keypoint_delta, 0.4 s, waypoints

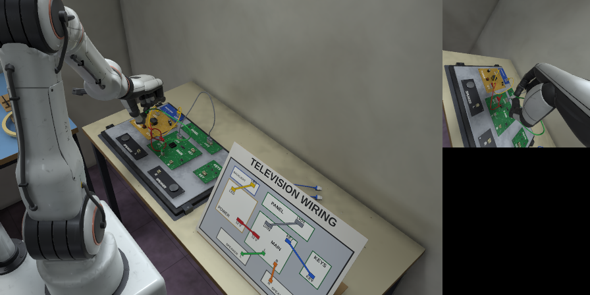R -233 764 994, 19 98 10, 23 -14 96, 0, tips 24 53 154, 27 79 157, 9 64 89, -15 61 79, -31 59 72. Base. Camera 967, 0 67 74, 100 0 0

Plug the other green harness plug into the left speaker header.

R392526555548487506535489507t501507497i501492496m500499501r500500500l501500500 B500500500
